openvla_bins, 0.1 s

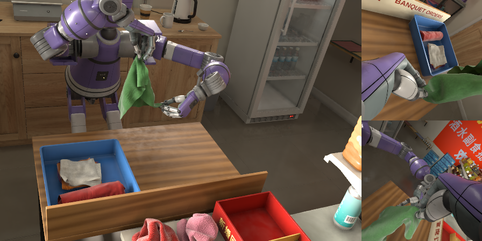R -134 -227 1294, -2 87 49, 87 -23 44, 0, tips 13 40 125, 21 50 126, 4 51 127, -13 47 121. L -71 -56 1453, -95 0 32, 13 -90 41, 0, tips 14 -40 125, 20 -51 126, 4 -47 125, -12 -47 121. Base. Camera 927, 16 -84 -52

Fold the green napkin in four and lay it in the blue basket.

127 129 128 128 136 134 1 128 128 128 128 128 128 128 128 128 128 128 128 134 125 129 124 134 120 0 128 128 128 128 128 128 128 128 128 128 128 128 128 128 128
